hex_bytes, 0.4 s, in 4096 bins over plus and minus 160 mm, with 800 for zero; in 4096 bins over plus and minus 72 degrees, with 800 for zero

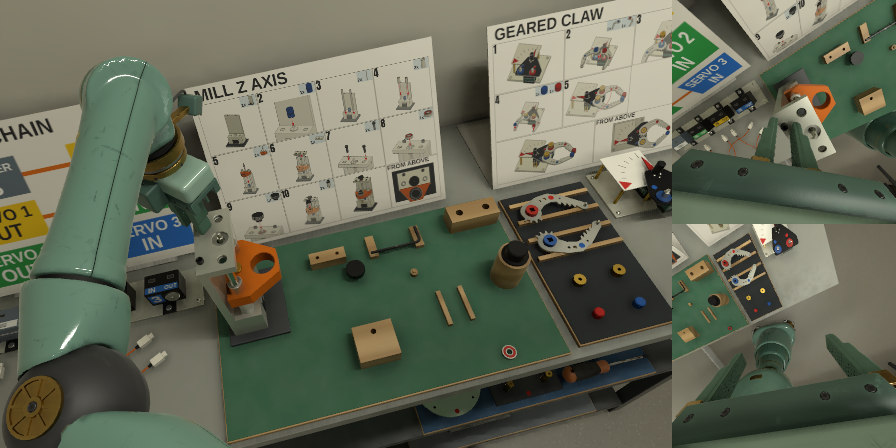R 497 311 296, 0 100 0, 100 0 2, 110. L -230 500 369, 0 100 0, 86 0 -51, 19. Base. Camera 737, -6 82 58, 100 7 0

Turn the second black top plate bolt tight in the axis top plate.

8008008008008008000008018067FE80080662AD48800800800
